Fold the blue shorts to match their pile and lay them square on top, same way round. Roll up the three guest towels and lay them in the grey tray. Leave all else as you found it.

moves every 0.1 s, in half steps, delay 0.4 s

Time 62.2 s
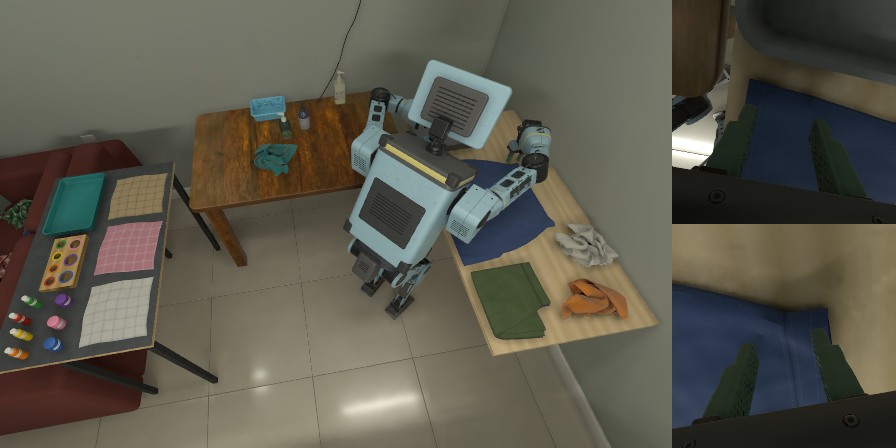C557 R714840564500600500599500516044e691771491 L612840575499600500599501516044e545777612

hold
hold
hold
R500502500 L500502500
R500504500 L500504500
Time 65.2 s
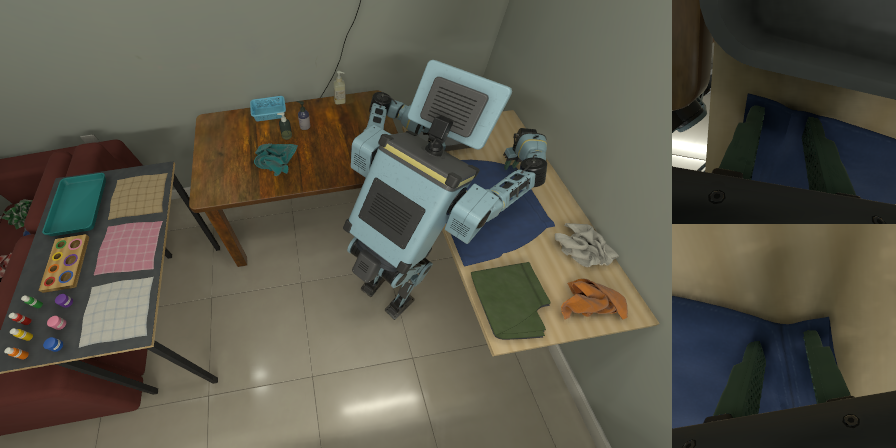C557 R714850563501600500599499516028e692776490 L613849575500600500599500516028e546782611

R494508500 L507506502
R494508500500500503493 L506506500500500500494
R494508500 L504506502
R496508498499500501494 L505506503500500500494
R493508498499500501494 L507506502500500500494
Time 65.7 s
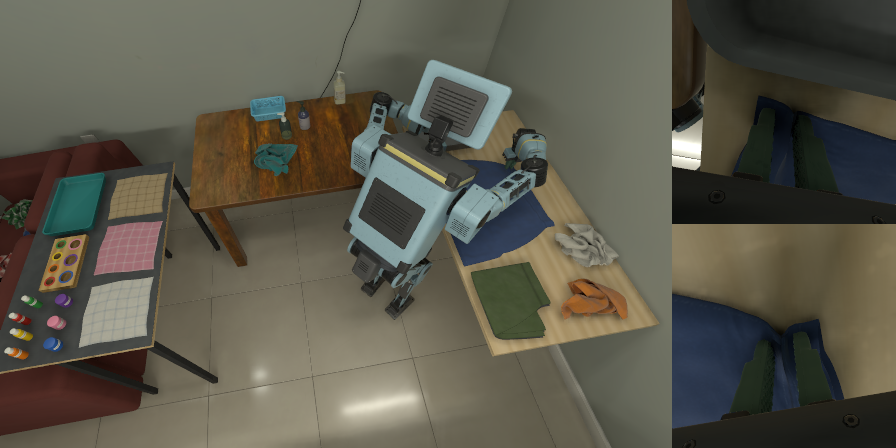C557 R712850562501600501599499516017e692775490 L614849575500600500599500515016e547782611

hold
R497506500
hold
L501506501500500500490
R500508500
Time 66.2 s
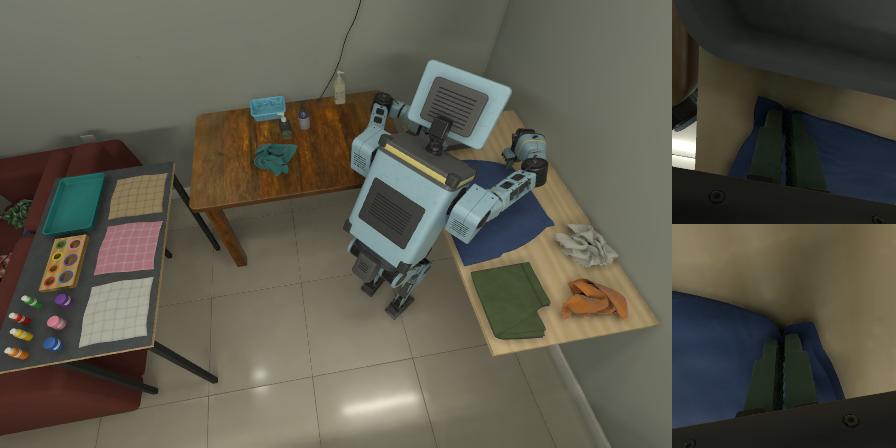C557 R711850562500600500599500516004e693775490 L615849575500600500599500515006e548782611

L501504501
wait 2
R499500499 L501490499
R497492497 L503474495501498499500
R499484496 L505464493
R500478497 L502464493
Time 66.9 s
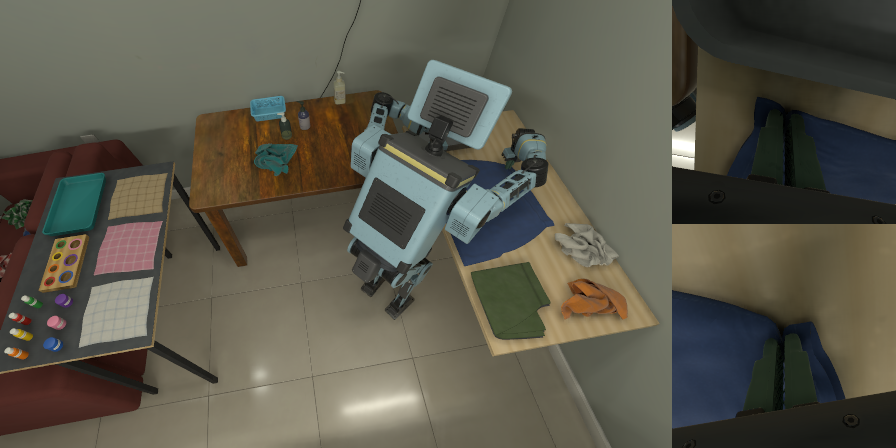C557 R711850562500600500599500516004e693775489 L615849575500600500599500515004e548782611

R499480499 L502464493
R499482499 L502464490
R500482494 L502464490
R502480493 L502464487
R502482493 L502464485
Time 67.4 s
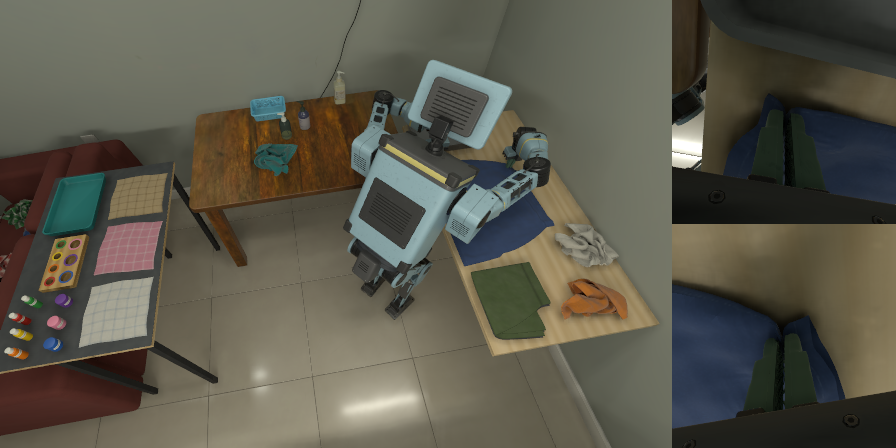C557 R711846561500600500599500516004e693773488 L616841574500600501599500516004e549779611

R500484494 L502464485e509476498
R500482494 L504464486e510474496
R500482494 L504464486
R499482493 L502464485
R501484492 L502464485
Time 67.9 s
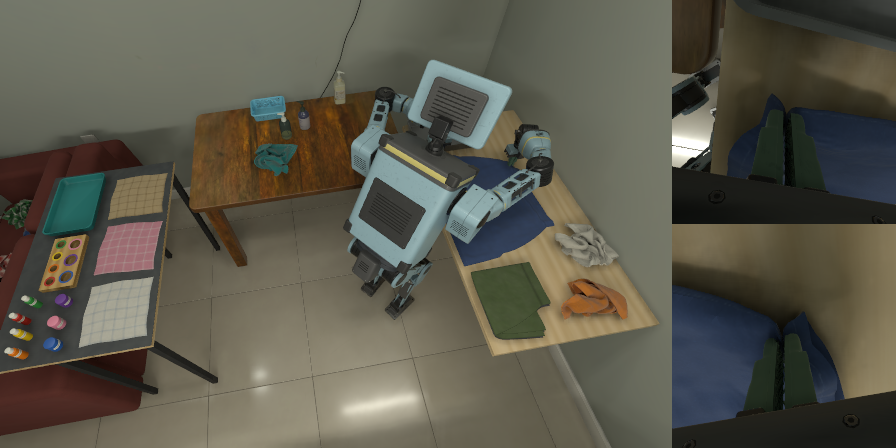C557 R711841560500600500599500516004e694770486 L617831570500600501599500516004e550775611

R501482492 L504464480
R501482492 L504464478
R501482489 L504464478
R502482487 L504466478
R501482489 L506466476
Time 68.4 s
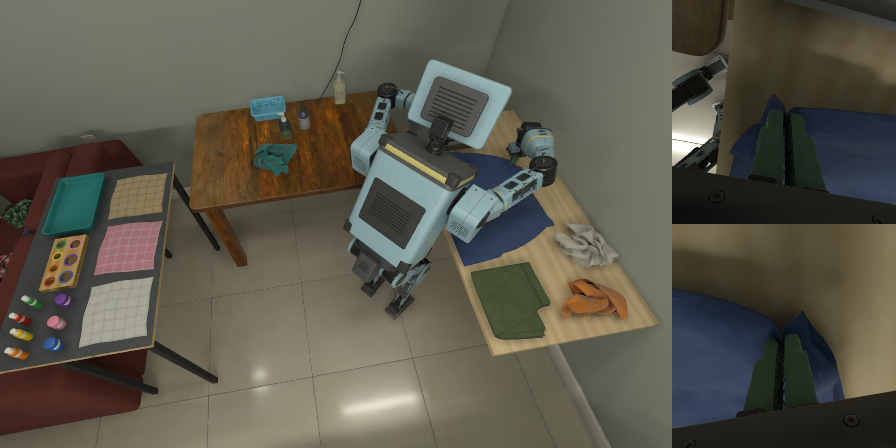C557 R711836558500600500599500516004e696767484 L618821566500600501599500516004e553769609

R501484492 L504468478
R500490494 L501480486
hold
R500500500 L500500500
L501500501
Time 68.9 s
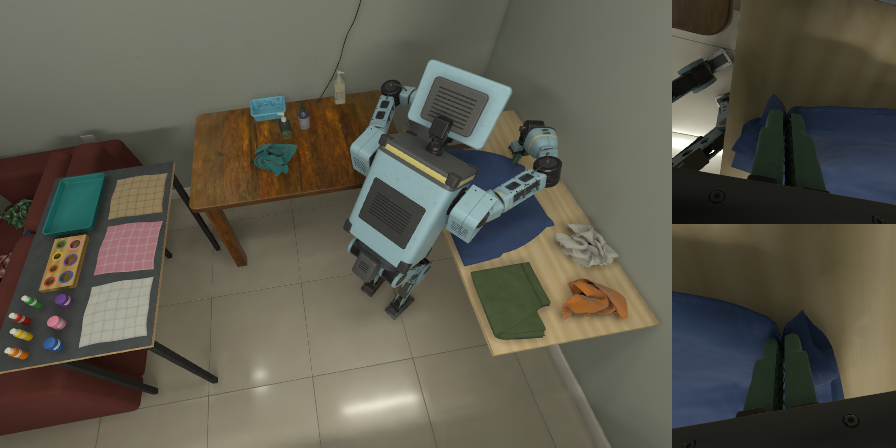C557 R711831555500600500599500516004e697764480 L619811560500600501599500516004e558763607

Le497492500
hold
hold
hold
hold
hold
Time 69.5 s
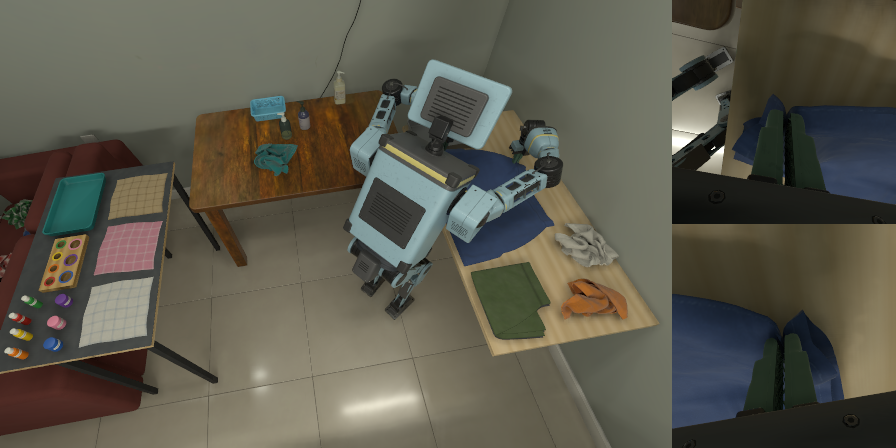C557 R711830555500600500599500516004e697763479 L619810559500600501599500516004e559761607

B499499500
B497496500
B493491500
B489486500
B486481500
B483477500
B481473500
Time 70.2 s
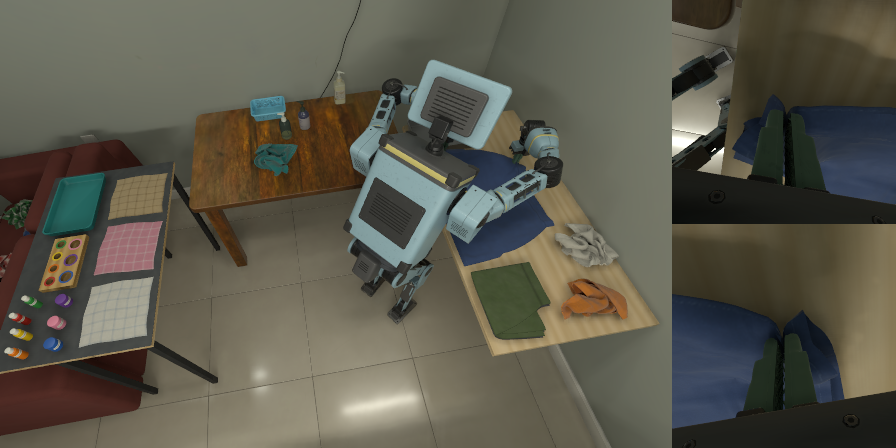C557 R711830554500600500599500516004e697763478 L619810558500600500599500516004e559761606

B478469500
B476467500
B475466500
B474465500
B474464500
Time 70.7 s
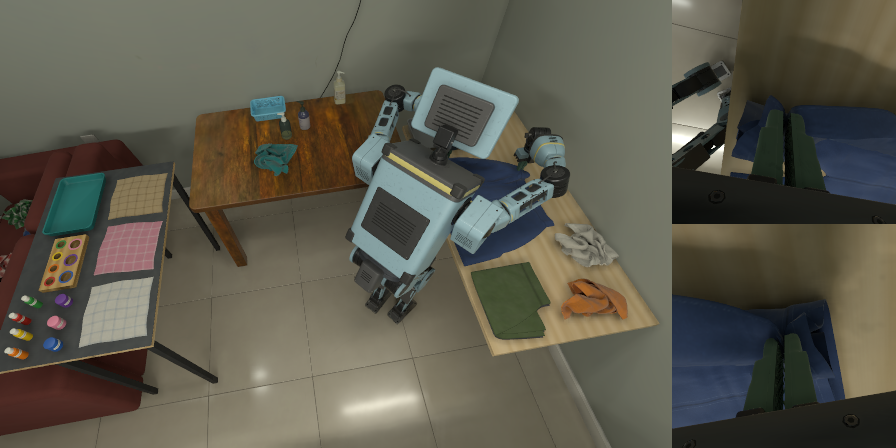C557 R714830541500600500599500516004e700763465 L621810545500600500599500516004e561761592

B474464500
B475465500
B476467500
B477469500
B479472500
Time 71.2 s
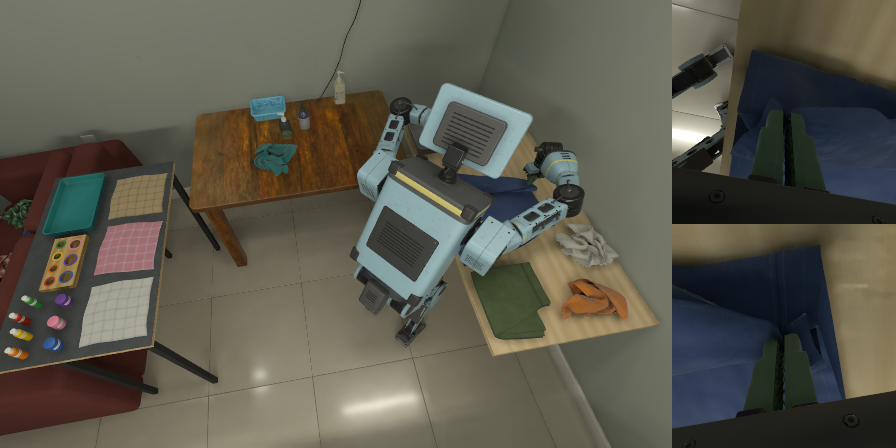C557 R718830517500600500599500516004e704763442 L626810521500600501599500516004e566761569

B482476500
B486480500
B489484500
B492489500
B496494500
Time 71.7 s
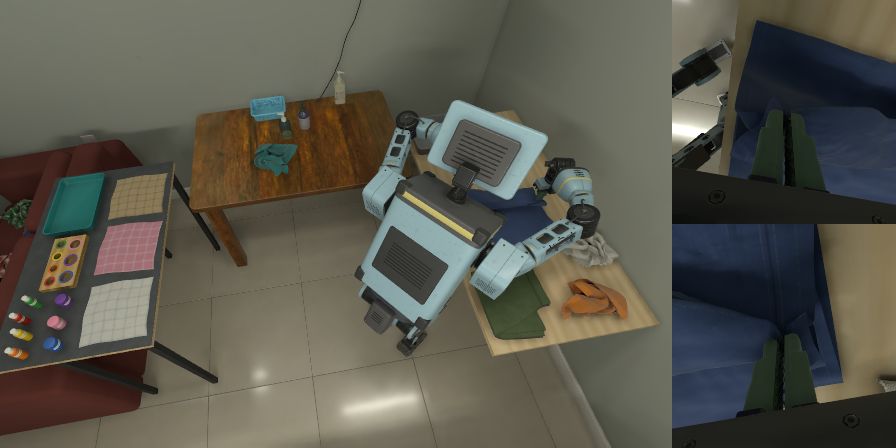C557 R722830495500600500599500516004e708763420 L630810499500600501599500516004e570761547

L499500501
hold
hold
hold
hold
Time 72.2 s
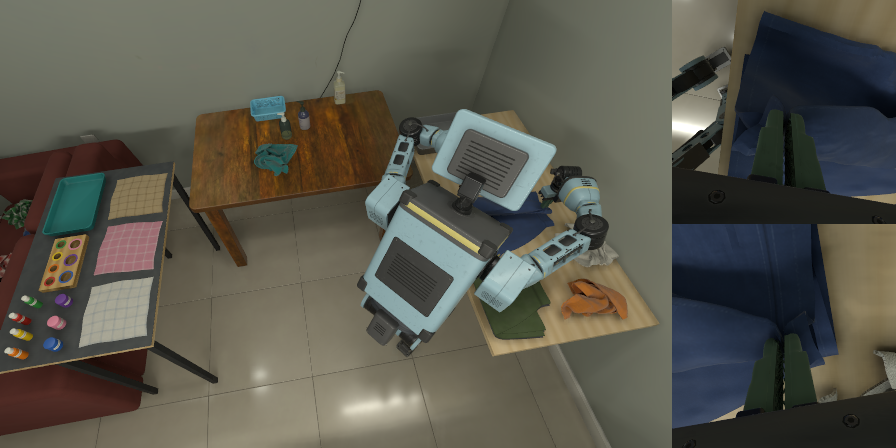C557 R724830485500600500599500516004e710763410 L632810489500600501599500516004e572761538

hold
hold
hold
hold
R499500501
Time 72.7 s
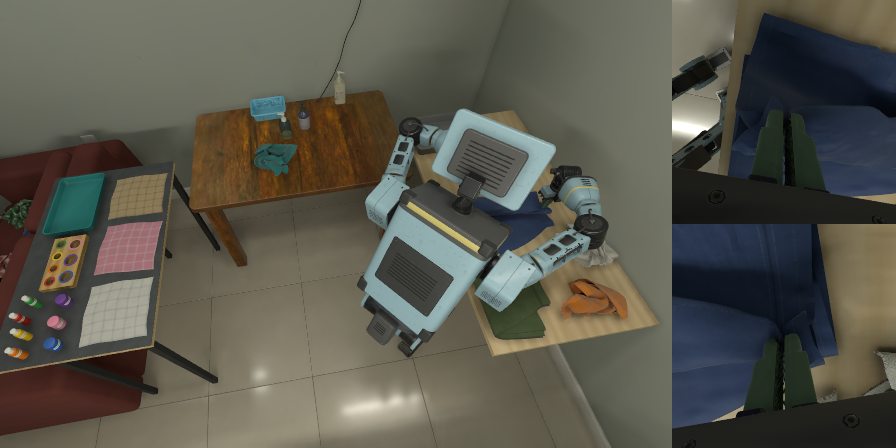C557 R724830486500600500599500516004e710763411 L632810490500600501599500516004e572761538

R498500504 B499499500
R499500508 B498497500
R498500513 B496495500
R498500515 B495493500
R496500520 B494491500
R496500522 B493490500
R496500525 B492489500
R495498528 B491488500
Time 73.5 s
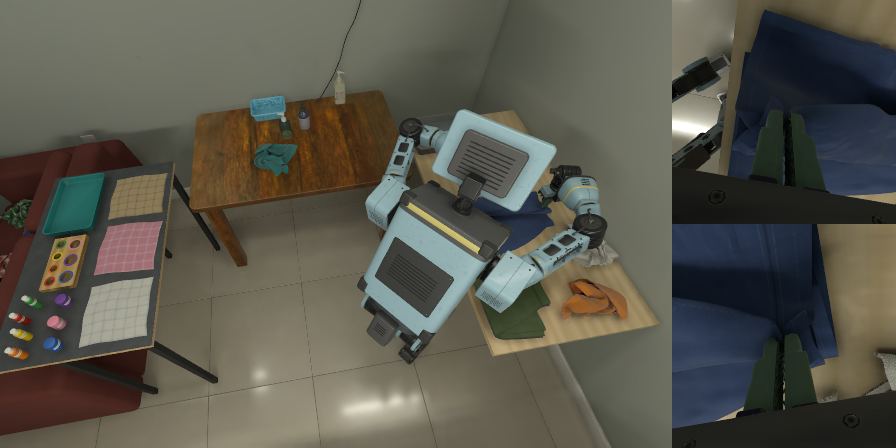C557 R724831486500600500599500516004e710764411 L632810489500600501599500516004e572761536

R494498529 B491488500
R495500528 B491488500
R495500531 B491488500
R494500529 B492488500
R494500527 B492489500
